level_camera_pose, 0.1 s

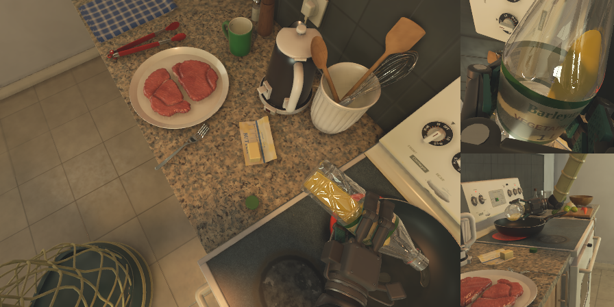R 250 509 87, 45 18 87, -19 98 -10, 75. Camera 664, -3 92 39, 100 3 0
R562627272545518587481598490075

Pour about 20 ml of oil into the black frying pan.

R563627272545518587481598490069
